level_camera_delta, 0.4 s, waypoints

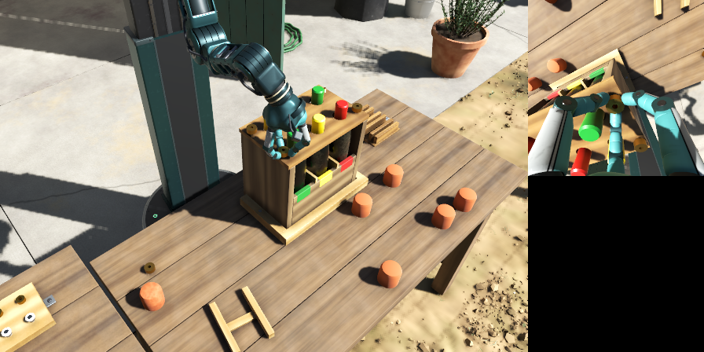R 45 743 806, 0 100 0, -97 0 26, 21, tips 0 -20 150, 16 9 150, -16 9 150. Base. Camera 1037, 0 72 70, 100 0 0

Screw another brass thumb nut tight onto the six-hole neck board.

R501500500500479500488t500501500i499500500m501500500 B500500500
